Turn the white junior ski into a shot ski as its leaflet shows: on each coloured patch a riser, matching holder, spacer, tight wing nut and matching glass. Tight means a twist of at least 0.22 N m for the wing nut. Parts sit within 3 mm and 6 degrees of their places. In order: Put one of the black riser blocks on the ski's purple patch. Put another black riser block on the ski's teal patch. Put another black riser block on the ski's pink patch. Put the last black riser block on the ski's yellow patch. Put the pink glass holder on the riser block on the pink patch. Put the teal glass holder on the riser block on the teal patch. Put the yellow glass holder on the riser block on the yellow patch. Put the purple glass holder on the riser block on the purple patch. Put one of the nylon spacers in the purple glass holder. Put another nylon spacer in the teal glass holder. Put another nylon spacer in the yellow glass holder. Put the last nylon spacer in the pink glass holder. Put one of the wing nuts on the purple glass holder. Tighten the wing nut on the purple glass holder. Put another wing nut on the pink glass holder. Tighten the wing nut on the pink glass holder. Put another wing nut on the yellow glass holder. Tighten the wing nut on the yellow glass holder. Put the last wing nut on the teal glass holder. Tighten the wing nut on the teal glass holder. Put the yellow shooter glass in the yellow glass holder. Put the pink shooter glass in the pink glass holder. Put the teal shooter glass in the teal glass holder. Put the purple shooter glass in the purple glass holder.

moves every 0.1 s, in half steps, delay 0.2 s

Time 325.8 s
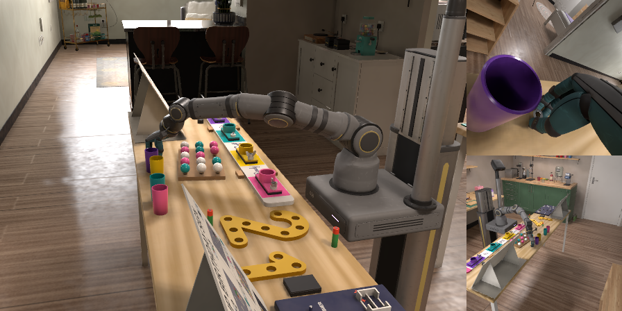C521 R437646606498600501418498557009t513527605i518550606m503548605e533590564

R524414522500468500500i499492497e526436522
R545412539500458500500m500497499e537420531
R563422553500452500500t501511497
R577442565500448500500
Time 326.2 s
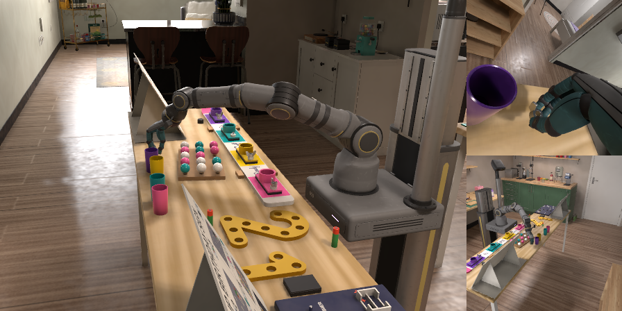C521 R440637608498600501412498547009t512528605i518550606m504548605e535584566

R587460570500448500500t502512496i499491497
R591478574500448498500
R593488576500448498500
R593494578500448498500
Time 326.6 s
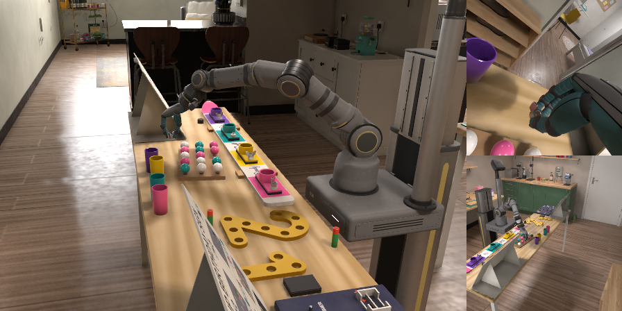C521 R452627618498600500402498521009t512528605i518550606m504548605e544570573

R593498578500448500500
R593498578500448500500
R593500578500448500500
R593500578500448500500e511510560
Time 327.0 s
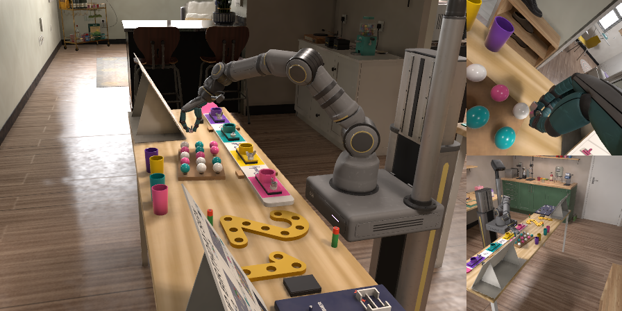C521 R467626630498600500400498492009t513528604i517551606m504548605e551564584

R593500578500450500500
R593502578500448498500
R593506578500450498500
R591514576500450498500
